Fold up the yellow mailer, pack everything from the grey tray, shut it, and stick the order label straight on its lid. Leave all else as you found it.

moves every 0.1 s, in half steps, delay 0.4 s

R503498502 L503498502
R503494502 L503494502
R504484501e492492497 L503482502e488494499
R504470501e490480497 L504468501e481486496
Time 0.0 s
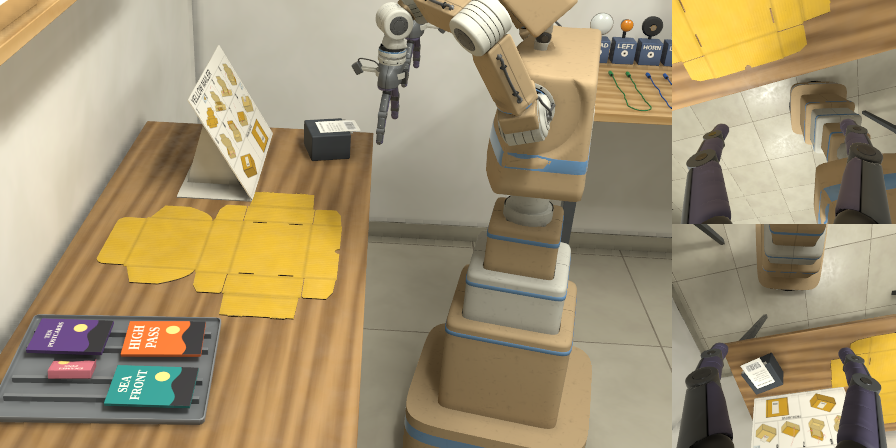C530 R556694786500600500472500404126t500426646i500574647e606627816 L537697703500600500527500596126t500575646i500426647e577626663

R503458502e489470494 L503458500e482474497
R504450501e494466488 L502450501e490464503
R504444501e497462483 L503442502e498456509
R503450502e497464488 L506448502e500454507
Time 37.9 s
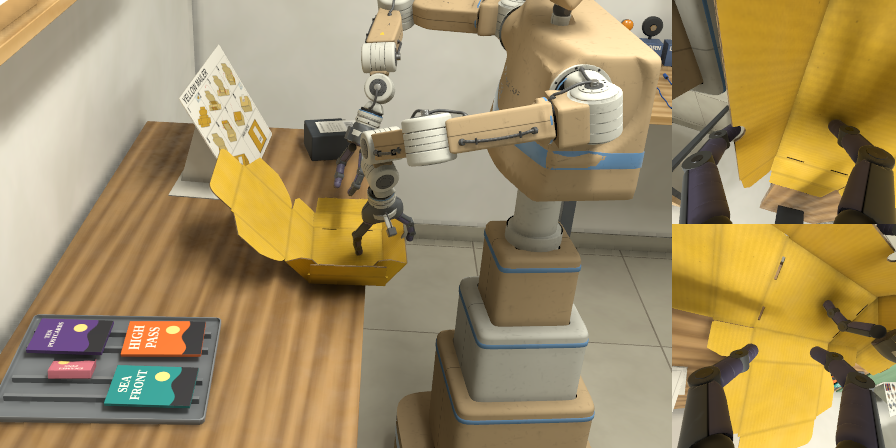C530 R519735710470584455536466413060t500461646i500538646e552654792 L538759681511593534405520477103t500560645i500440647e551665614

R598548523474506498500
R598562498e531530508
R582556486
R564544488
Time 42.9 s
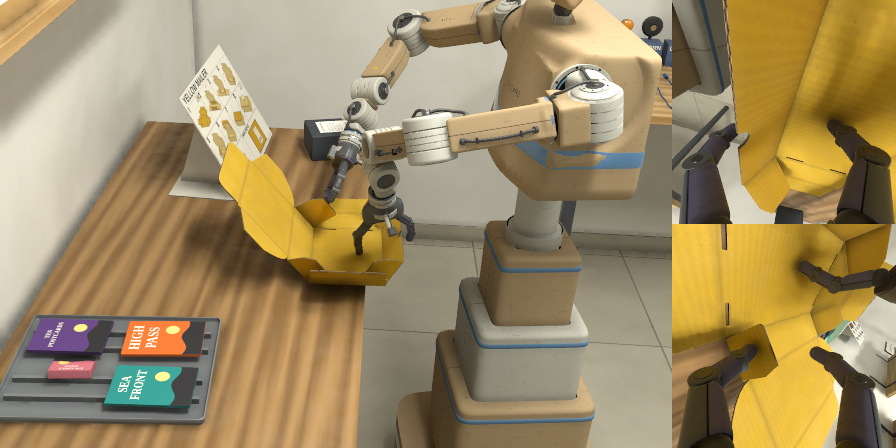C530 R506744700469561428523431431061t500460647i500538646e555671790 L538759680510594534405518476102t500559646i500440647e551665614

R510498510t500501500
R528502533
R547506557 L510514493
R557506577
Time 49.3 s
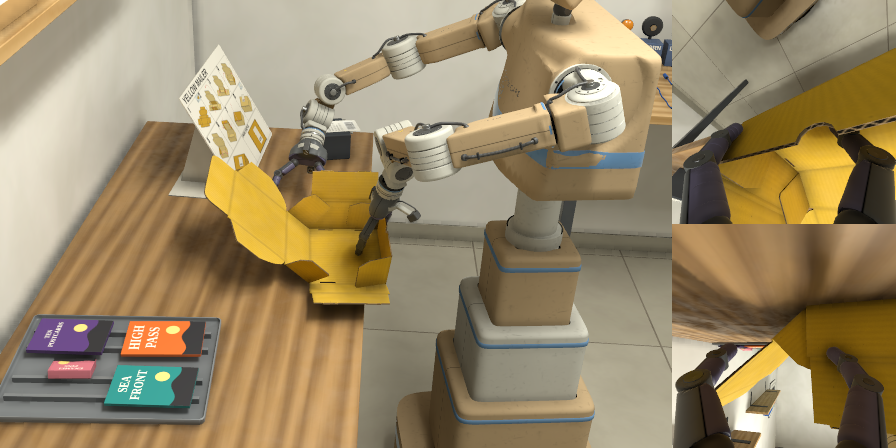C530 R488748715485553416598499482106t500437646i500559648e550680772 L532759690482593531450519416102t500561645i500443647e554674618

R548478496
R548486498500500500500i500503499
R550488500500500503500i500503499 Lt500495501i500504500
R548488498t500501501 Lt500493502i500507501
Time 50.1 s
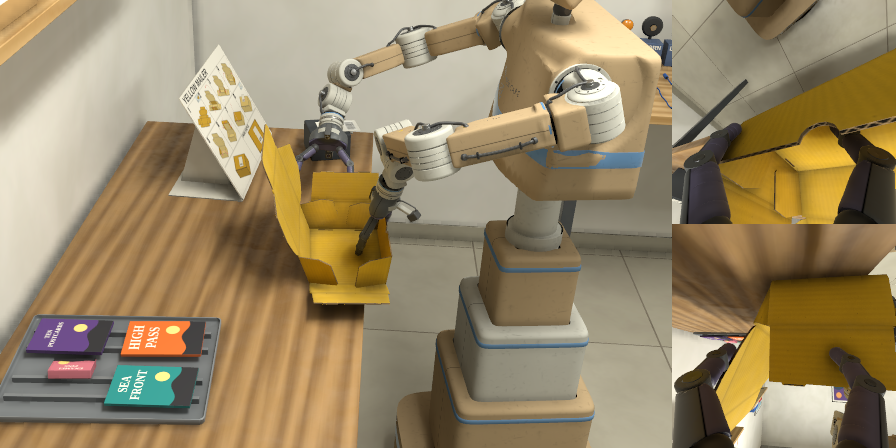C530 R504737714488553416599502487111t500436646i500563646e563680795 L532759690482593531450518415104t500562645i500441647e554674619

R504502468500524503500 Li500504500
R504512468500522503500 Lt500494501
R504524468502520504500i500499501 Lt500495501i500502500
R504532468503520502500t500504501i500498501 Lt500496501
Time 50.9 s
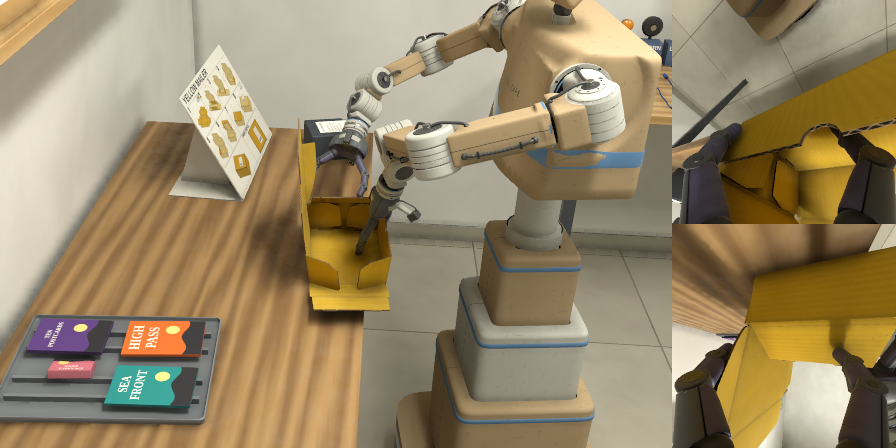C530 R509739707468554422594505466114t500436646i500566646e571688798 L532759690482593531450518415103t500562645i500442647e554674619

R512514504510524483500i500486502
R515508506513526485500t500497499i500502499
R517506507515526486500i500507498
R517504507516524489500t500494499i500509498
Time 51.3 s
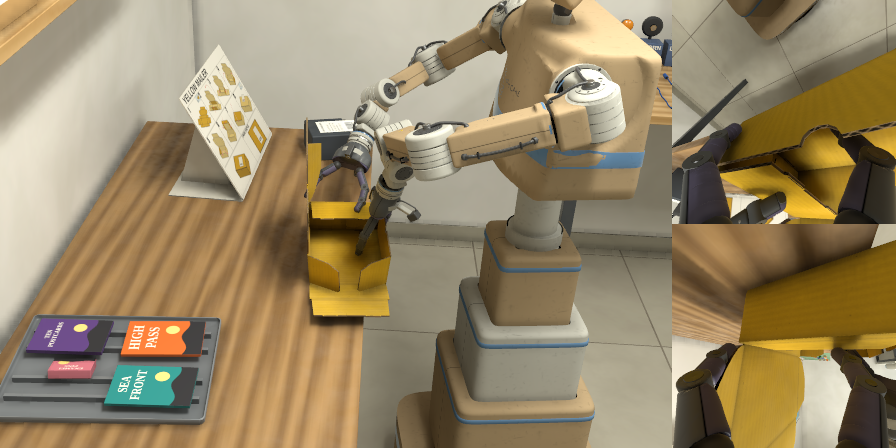C530 R509745703462559428589500454111t500436646i500564647e571692794 L532759690482593531450518415103t500562645i500442647e554674619

R516502505513522492500i500507499 L507514498508498493500
R510500503509514494500i500505499
R506500499
hold
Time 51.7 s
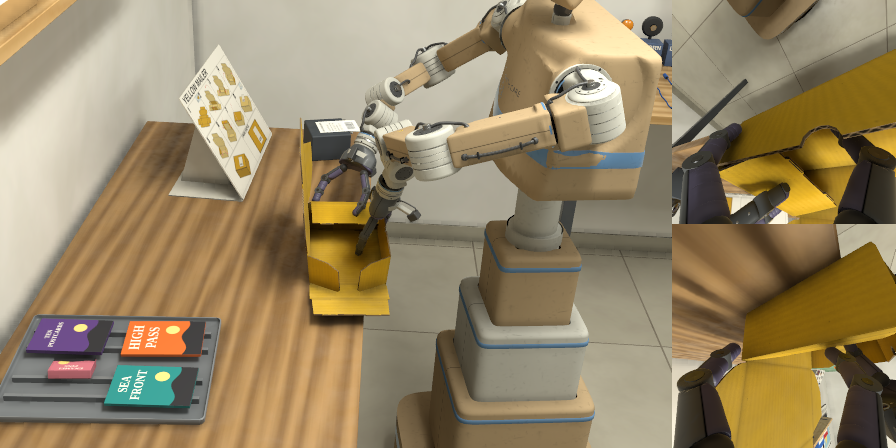C530 R511748705458569441578494438103t500439646i500559647e571693793 L532759690482593531450518415104t500562645i500442646e554674619

Ri500500501
R501498498502502501500t500506500i500494501
R506498499507512498500i500493501
R511500498510524493500t500504500
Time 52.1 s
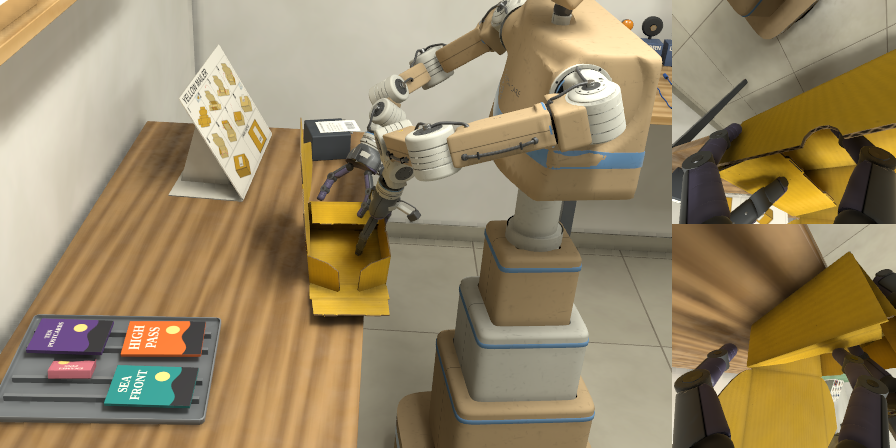C530 R513748706456574450571494430113t500437646i500566646e570693792 L532759690482593531451518415104t500562645i500442646e554674619

R511500498513534492500i500493501
R508500499516538492500i500493501
R494500498514540495500i500493501
R475502497508542499500t500502500
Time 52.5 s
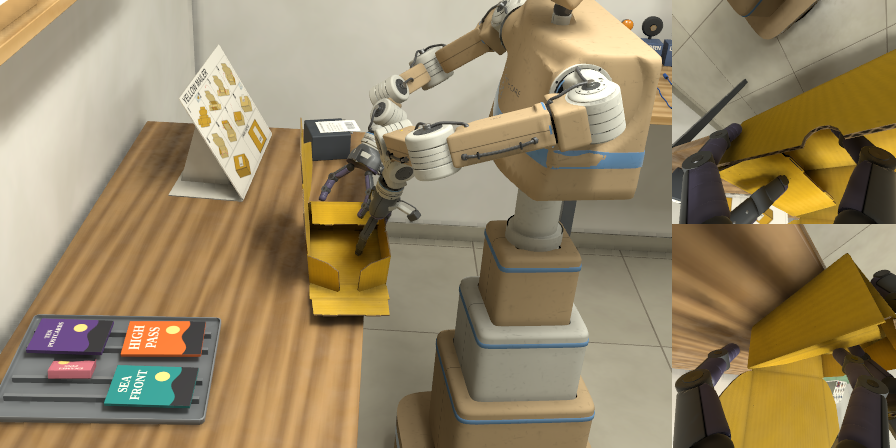C530 R514748706455575453568495427107t500441646i500565646e570693791 L532760690482593531451518415104t500562645i500442646e554674619

R466506495503538502500t500503500i500493500
R465506494501532506500
R475502494500518510500t500502500i500493500
R490498493499506514500t500502500i500493501 L508512496508500493500
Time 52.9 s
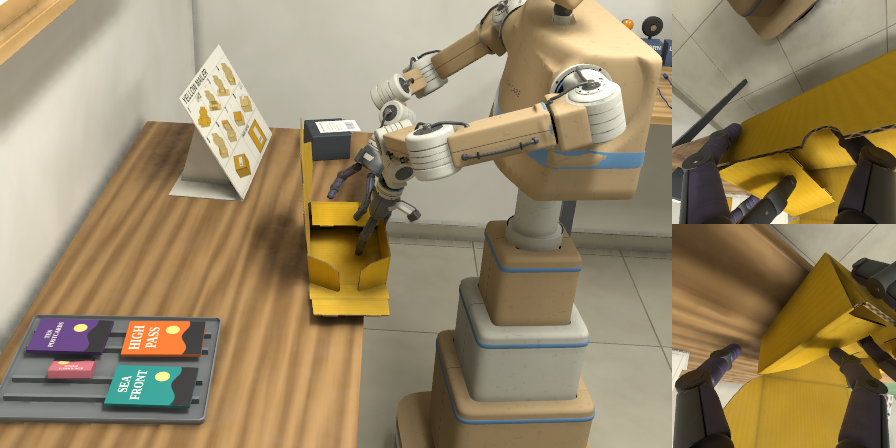C530 R514749707448582474543499410102t500442646i500561646e564697778 L532759690482593531451518415104t500562645i500442646e554674619

R499496494499502512500i500492501 L512512491508510493500
R502496494t500497500i500493501 L518514486508524493500
R503498492i500493501 L523514482506534492500t500498501i500499500
R503498492 L524514481506538492500t500498502
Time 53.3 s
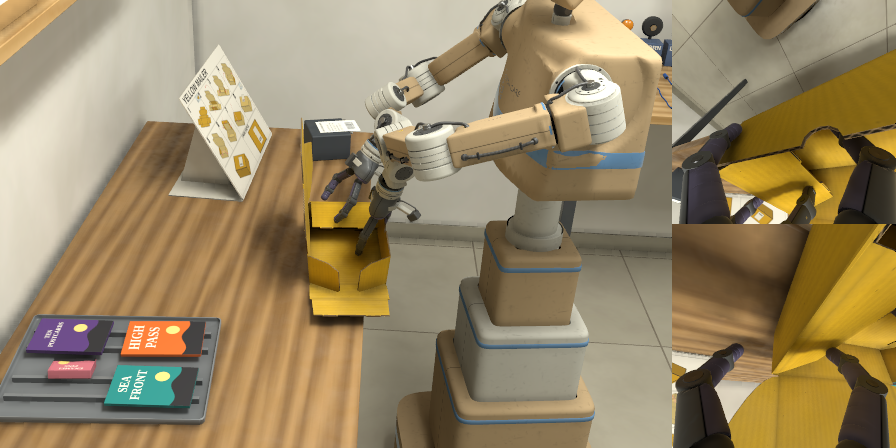C530 R508750706442580484526499403096t500444646i500557646e563698774 L532759690482593531451518415103t500562645i500442646e554674619

R503498492i500494500 L524514478506540492500
R503498492 L521514475506538492500
R503498492i500495500 L519514477504534491500
R503498492i500494500 L517514480504528491500t500498501
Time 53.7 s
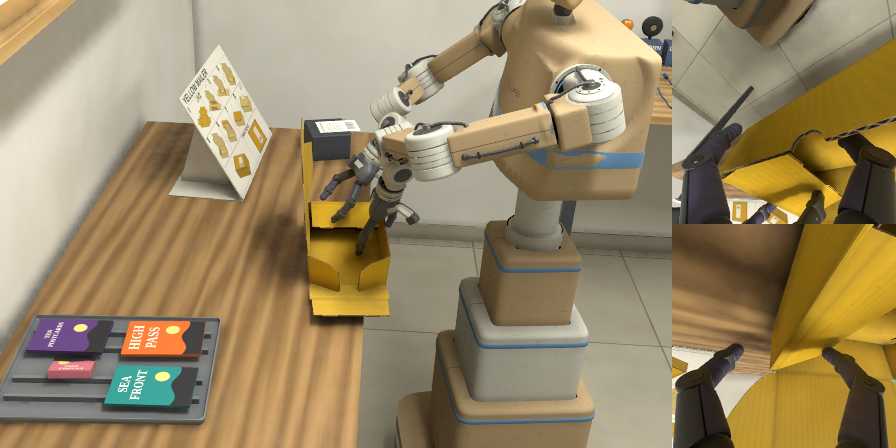C530 R507750705438577484525500403092t500443646i500552646e562697775 L534759689487593533438519424102t500561645i500442646e553673616

R503498492i500494500 L513514485504516491500
R503502492i500494500
R504518495i500494500 L509514494503500490500
R504534498i500495500
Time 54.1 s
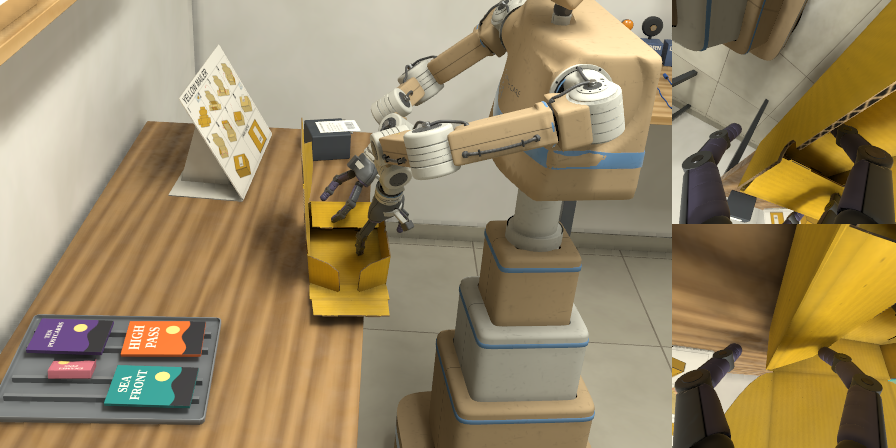C530 R507750704438577484525500403089t500442646i500548646e562697774 L537759685497593535419518444102t500560646i500441647e552670613

R503536502i500495500
R502528507t500508500i500495500 Lt500499502
R502518507t500511501i500491500
R502512507t500511501i500491500
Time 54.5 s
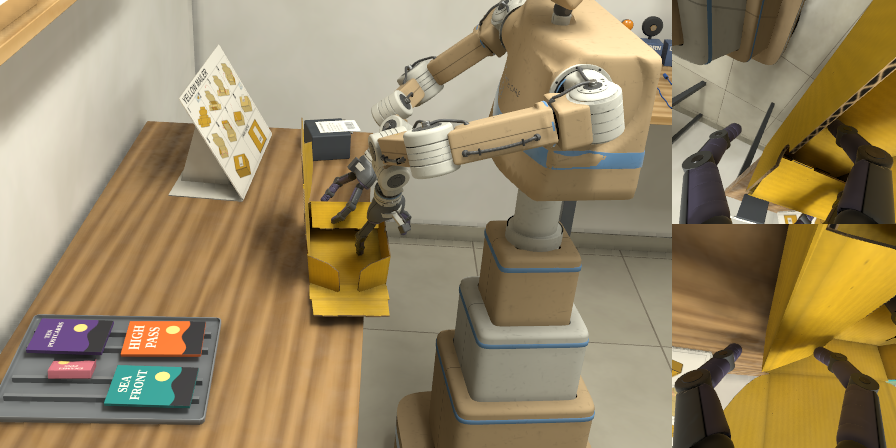C530 R508751702438577484525500403083t500442646i500542646e562697773 L537759684499593536415519451101t500559646i500441647e552670612

R504506505t500508500i500491499
R502502507t500507499i500491499
R502500507t500506500i500490499 Lt500499500
R504498508t500508499i500487498
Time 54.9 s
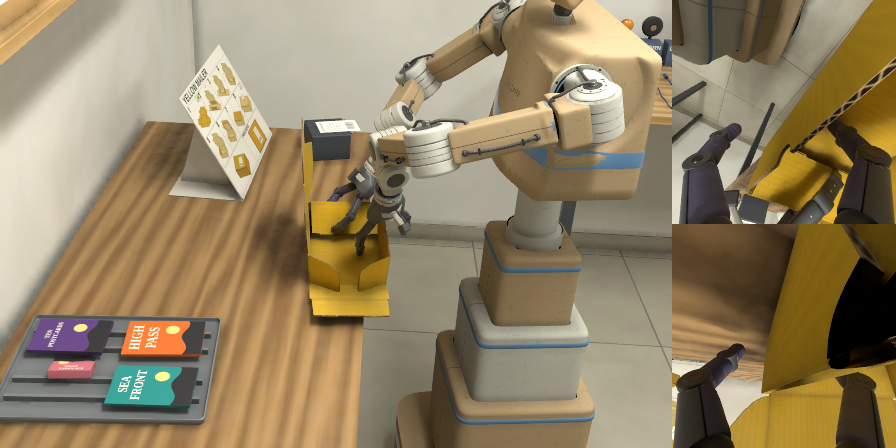C530 R508758703438577484525500403073t500448646i500538646e561695775 L537759684500593536415519450102t500560647i500441647e552670612

R504498508t500508499i500485497
R502498507t500509499i500484497
Rt500509499i500484497
R501496498t500510499i500484496
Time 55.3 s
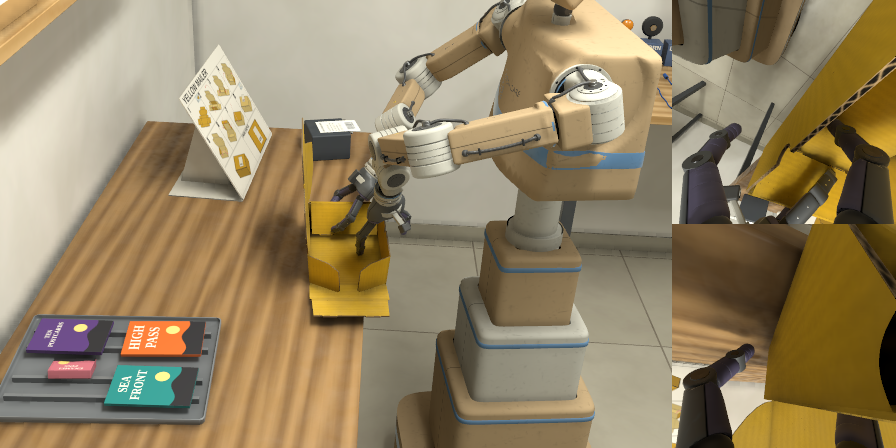C530 R508759705438577484525500403058t500458646i500532646e561695776 L537759684499593536415519450101t500559647i500441647e552669612

Rt500509498i500482495
R500494503t500509498i500481494
R501490506t500508498i500480493
R501488508t500507499i500479493
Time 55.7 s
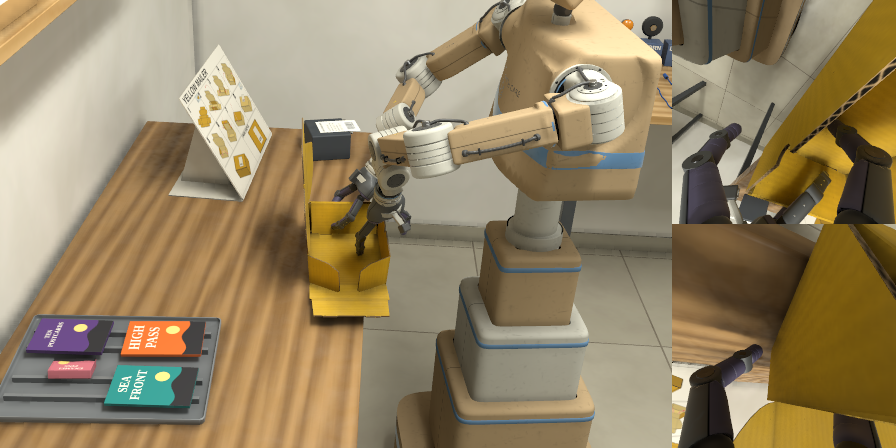C530 R509759706438577484525500403038t500468645i500523645e561695777 L537759684499593536415519450101t500559646i500441647e552670612

R500486510t500507499i500477492
R499486512t500507498i500475490
R497488510t500509497i500474488
R498490509t500510497i500471487
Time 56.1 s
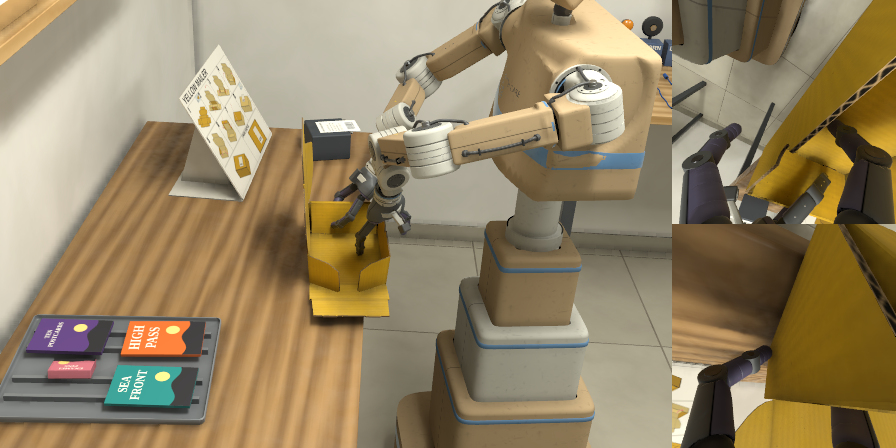C530 R509758705438577484525500403021t500479643i500517645e561695777 L537759684500593536415519451101t500559646i500441647e552670612

Ri500470486
Rt500510496i500469484 Lt500501500
Rt500511496i500468483
Rt500512495i500467482
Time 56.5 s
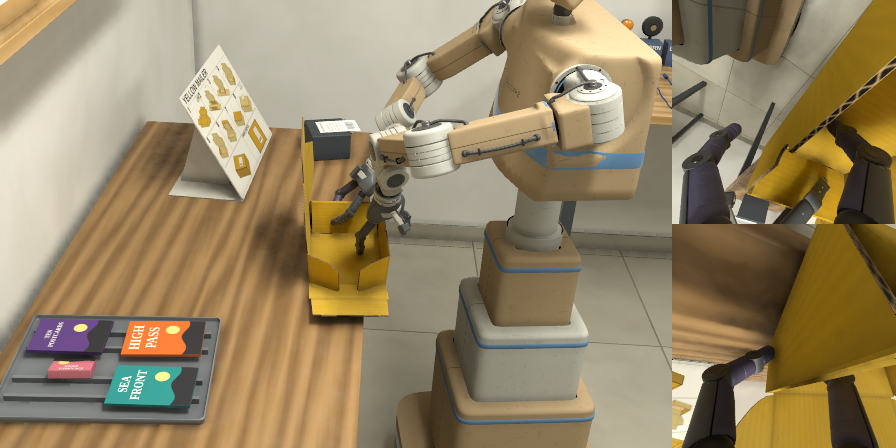C530 R509757706438577484525500403017t500482643i500516646e562695777 L537759684500593536415519451101t500559646i500441647e552670612

Ri500466481 Lt500501501
R496490505499500504500t500513494i500466480
R498488506t500516493i500464479
R499488504501502506500t500517493
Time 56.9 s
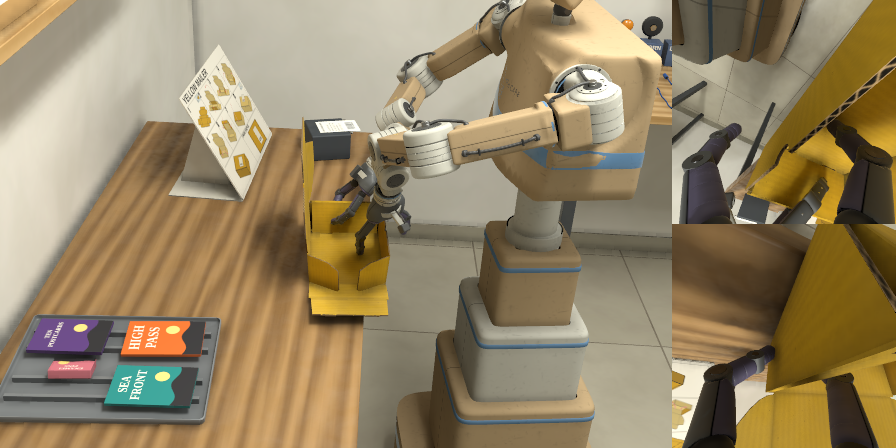C530 R510757706438577484525500403016t500483643i500516647e562695778 L537759685500593536415519451101t500559646i500441647e552670612

R499488502498502506500t500517493i500471483
R499490502499500504500t500517492i500470482
Rt500518491i500469480
Ri500467478
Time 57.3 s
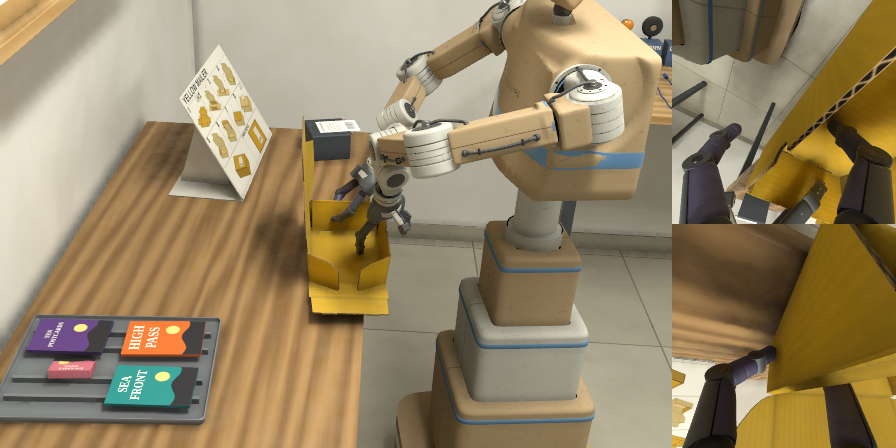C530 R509756707437576483525500403004t500486642i500507644e562694779 L537759685500593536415519451101t500559646i500441647e552670612

Rt500519490i500466477 Lt500502500
R498492499499500504500
R500494497497500515500t500514493i500472483
R501496498493500527500t500510495i500477487 Lt500502501
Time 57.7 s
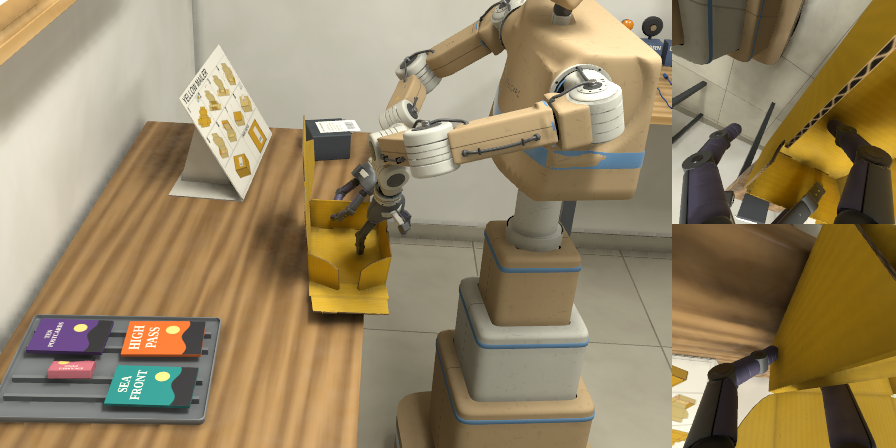C530 R510756707436575483525500403003t500487643i500507644e561693779 L537759685500593536415519451101t500559646i500441647e552669612

R503498502492500531500t500508497i500482491
R501500508493500530500t500507497i500485492e462476450
R501508508493502522500t500506497i500486493
R500516507498502513500t500505498i500486493e505520474
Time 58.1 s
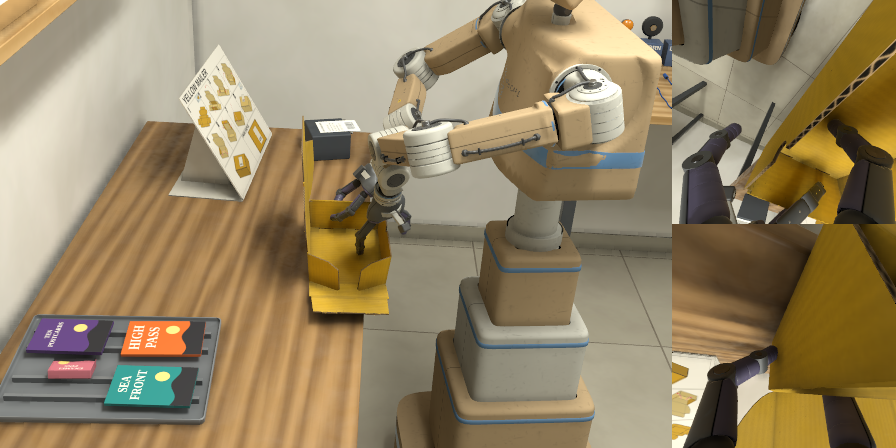C530 R509756706429568481525500403004t500486643i500506644e557688778 L537759685500593536415519451102t500560646i500441647e552670612

R501526506500500507500t500504499e517530487
R502532504499500504500t500503499i500486493e519532491
R502528507t500502499e515524493
R501522508502498504500i500487494 Lt500501500
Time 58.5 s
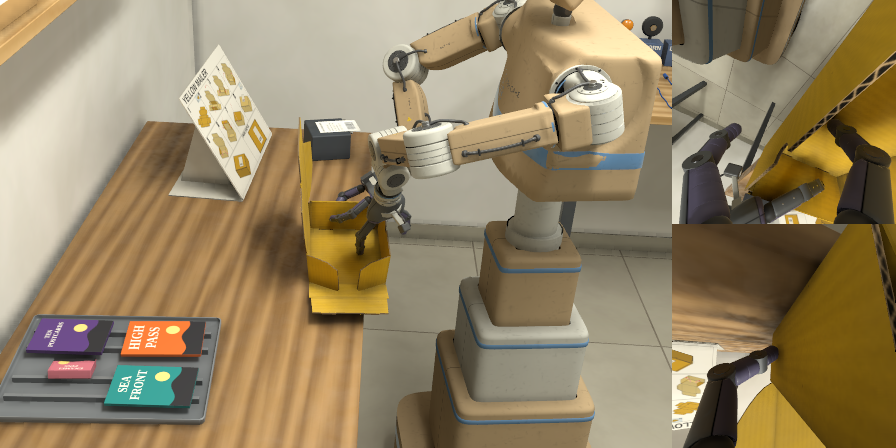C530 R509757707419555479525499403004t500487643i500508645e552685771 L537759685500593536415519451101t500559646i500441647e552670612

Rt500505499i500487495
hold
Rt500504499i500489496 L509514492t500496500i500505500
R501510508503498500500t500501499i500496498 L513496492t500488500i500512500
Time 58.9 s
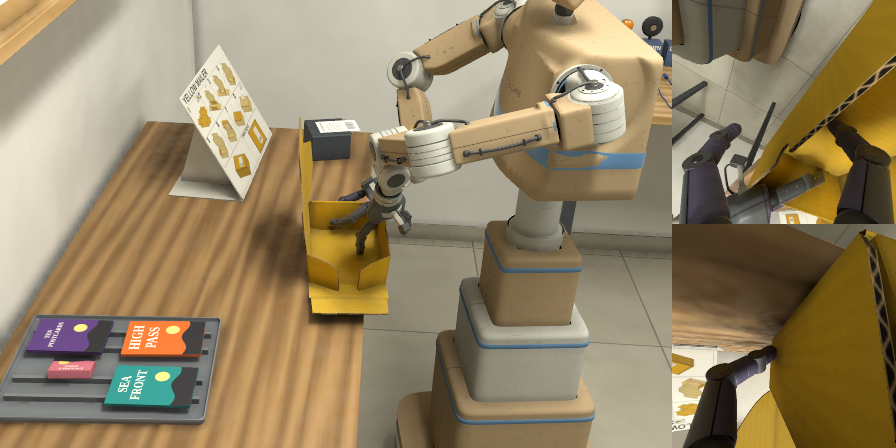C530 R509760706419555480524499403005t500485643i500506644e554690769 L537759685500593537415519451102t500560647i500441647e552670612

R500500507503496492500t500499500i500501500 L519472491i500512500
R498484503504494488500t500497500i500503499 L513430500t500490500i500512500
R498470496503496482500t500495500i500504499 L507396500t500495500i500511500e486434482
R499468494503496482500t500485501i500519500 L507386488501496498500t500496500i500505500
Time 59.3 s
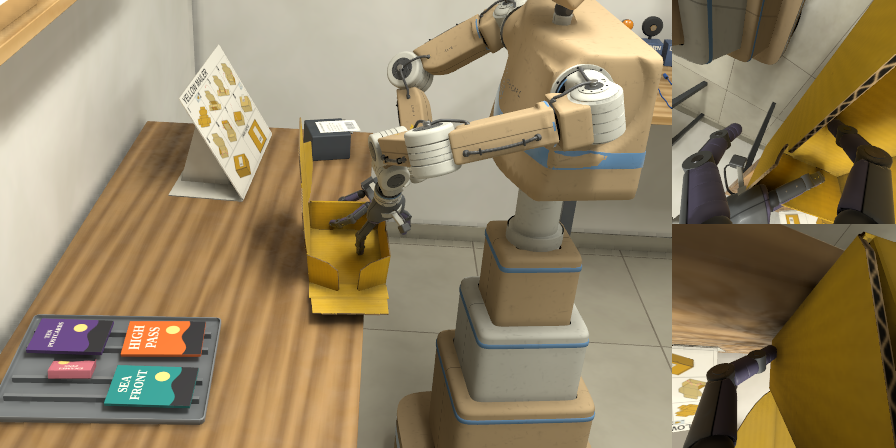C530 R509760707420557481524500403006t500485644i500507645e555689770 L538759684501593536415520451094t500557646i500446647e552669612

R500470497505496484500i500519501 L507388473501494498500t500495500i500505500
R501468496505498484500t500493502i500515502 L508430452504490498500t500493500i500503500
R500462497506498482500t500500501 L510478433507484498500t500497500i500512499
R498456496507498478500e523546465 L510502423508482499500t500498500i500502500
